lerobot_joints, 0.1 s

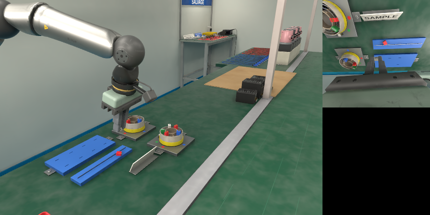R joints 28 44 -44 75 37 87 14, 411 -426 84, 3 27 -96, -100 -2 -4, 12. Torso joints 332. Base. Camera -23 -879 386, 76 53 -37, 57 -82 -1
{"j1.pos": 27.5, "j2.pos": 44.3, "j3.pos": -44.5, "j4.pos": 75.1, "j5.pos": 37.4, "j6.pos": 87.3, "j7.pos": 14.5, "grip.pos": 11, "t1.pos": 331.9, "forward.pos": 0.0, "left.pos": 0.0, "turn_left.pos": 0.0}

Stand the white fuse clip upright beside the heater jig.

{"j1.pos": 20.2, "j2.pos": 38.8, "j3.pos": -47.4, "j4.pos": 85.0, "j5.pos": 34.6, "j6.pos": 74.7, "j7.pos": 13.1, "grip.pos": 8, "t1.pos": 331.8, "forward.pos": -0.1, "left.pos": 0.0, "turn_left.pos": 0.0}
